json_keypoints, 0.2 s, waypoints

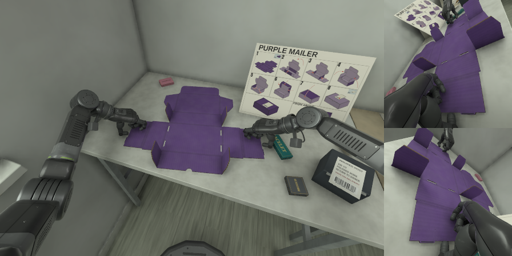R 530 -233 -2, 4 6 -100, 47 88 7, 29, tips 16 16 107, 16 78 107, 6 43 74, -10 40 66, -21 39 60. L 559 278 -2, 3 -6 -100, -37 93 -7, 29, tips 16 -16 107, 16 -78 107, 6 -44 74, -10 -40 66, -21 -39 59. Base. Head 3 44. Camera 109 4 544, 67 4 -74, 5 -100 0
{"right": {"points": [525.8, -239.7, 118.0, 518.4, -254.4, -3.5, 541.7, -210.9, -0.1], "thumb": [15.7, 15.9, 106.9], "index": [16.0, 77.5, 107.3], "middle": [6.3, 43.0, 74.1], "ring": [-9.7, 40.0, 66.2], "little": [-21.2, 38.9, 59.7]}, "left": {"points": [555.4, 285.1, 117.6, 549.8, 300.8, -3.7, 568.1, 255.2, -0.5], "thumb": [16.0, -16.5, 106.7], "index": [16.2, -77.6, 107.2], "middle": [6.3, -43.8, 74.2], "ring": [-9.7, -40.0, 65.8], "little": [-21.2, -39.2, 59.3]}, "base": [0.0, 0.0, 0.000], "head": [0.052, 0.768]}

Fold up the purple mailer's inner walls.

{"right": {"points": [526.4, -235.1, 115.8, 518.9, -249.5, -5.6, 542.1, -206.2, -2.2], "thumb": [16.1, 16.0, 106.5], "index": [16.0, 77.3, 107.4], "middle": [5.9, 44.1, 74.2], "ring": [-9.8, 40.1, 66.8], "little": [-21.1, 39.0, 59.3]}, "left": {"points": [556.0, 280.9, 115.6, 549.4, 296.6, -5.7, 568.3, 250.8, -2.5], "thumb": [16.5, -16.5, 106.3], "index": [15.9, -77.4, 107.3], "middle": [6.3, -44.1, 74.3], "ring": [-9.7, -40.1, 66.4], "little": [-20.4, -38.9, 58.6]}, "base": [-0.1, -0.3, 0.000]}
